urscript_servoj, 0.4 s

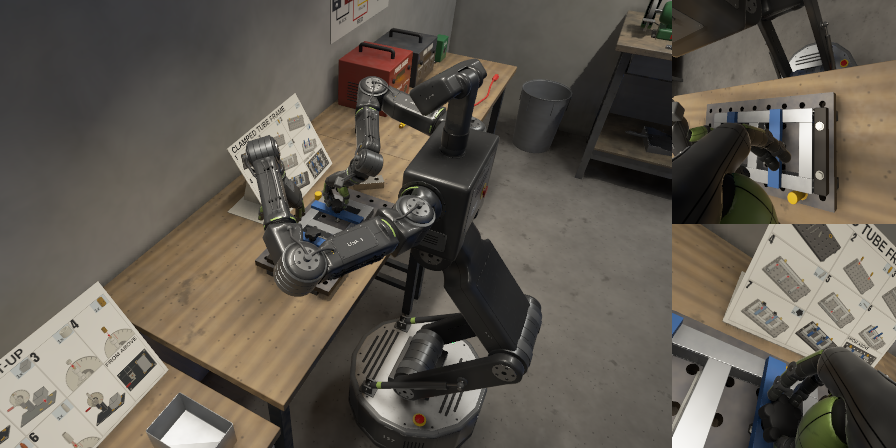R joints 100 7 -100 126 65 -103 133, 348 20 934, 2 1 -100, 97 -26 1, 27, tips 3 25 123, 28 66 127, 1 69 127, -10 43 56, -22 42 51. L joints 107 69 -81 112 120 -101 -95, 371 300 1070, 43 10 -90, 69 60 40, 64, tips 15 -7 124, 24 -86 126, 6 -86 125, -10 -41 66, -22 -39 60. Torso joints 383. Base. Camera -221 1087 1892, 36 -67 -65, -88 -47 1
servoj([1.7413, 0.1136, -1.7429, 2.1930, 1.1309, -1.7954, 2.3236]) # right
rq_move(182) # right
set_thumb([0.003, 0.025, 0.123]) # right
set_index([0.028, 0.066, 0.127]) # right
set_middle([0.001, 0.069, 0.127]) # right
set_ring([-0.010, 0.043, 0.056]) # right
set_little([-0.022, 0.042, 0.051]) # right
servoj([1.8752, 1.2126, -1.4151, 1.9574, 2.1007, -1.7708, -1.6516]) # left
rq_move(84) # left
set_thumb([0.015, -0.007, 0.124]) # left
set_index([0.024, -0.086, 0.126]) # left
set_middle([0.006, -0.086, 0.125]) # left
set_ring([-0.010, -0.041, 0.066]) # left
set_little([-0.022, -0.039, 0.060]) # left
set_torso([0.383])
set_base([0.000, 0.000, 0.0000])

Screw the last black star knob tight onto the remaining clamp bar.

servoj([1.7408, 0.1130, -1.7405, 2.1883, 1.1499, -1.8036, 2.3273]) # right
rq_move(54) # right
set_thumb([0.015, 0.004, 0.123]) # right
set_index([0.024, 0.095, 0.122]) # right
set_middle([0.004, 0.094, 0.124]) # right
set_ring([-0.010, 0.041, 0.063]) # right
set_little([-0.021, 0.040, 0.057]) # right
servoj([1.8737, 1.2120, -1.4159, 1.9547, 2.0997, -1.7707, -1.6544]) # left
set_thumb([0.016, -0.006, 0.124]) # left
set_base([0.000, 0.000, -0.0007])
